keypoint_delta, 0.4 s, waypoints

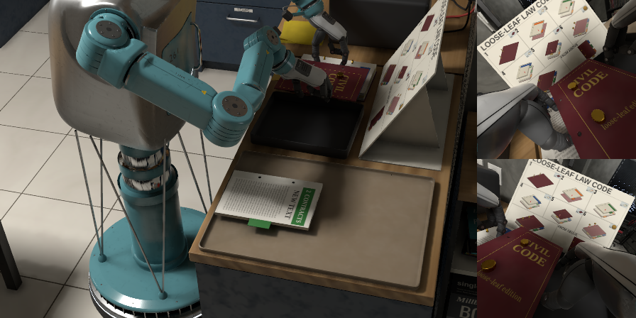R 133 1083 1580, 12 94 31, 93 0 -35, 35, tips 14 13 124, 15 81 125, 6 44 74. L 190 1083 1738, -5 99 -12, -94 -1 35, 35, tips 15 -12 124, 16 -80 125, 6 -44 74. Base. Camera 1143, -3 63 78, 100 5 0

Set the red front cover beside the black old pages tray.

R462500421495500502504501498t504501500i500500500m500500500 L462501417503499497495499500t504500500i500500499m500499500 B500500500
